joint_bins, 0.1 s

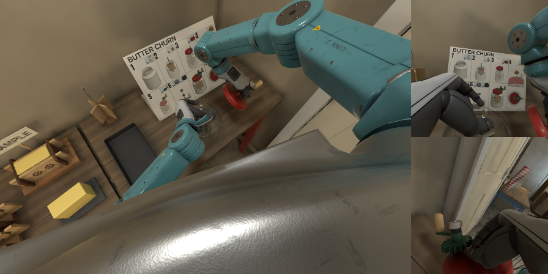R joints 76 16 -120 49 92 -96 -167, 457 -311 176, 10 -26 -96, -89 -46 4, 9, tips 19 36 124, 21 57 125, 3 63 125. L joints 14 -2 -60 93 -34 -59 116, 415 -128 220, 36 -68 -64, -88 -47 0, 16, tips 15 -25 125, 15 -68 126, 6 -44 75. Torso joints 482. Base. Camera 80 -22 735, 39 -15 -91, -36 -93 0

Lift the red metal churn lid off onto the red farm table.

120 124 126 116 125 133 125 1 128 128 128 128 128 128 128 128 128 128 128 128 127 128 128 128 43 128 128 128 128 128 128 128 128 128 129 128 128 128
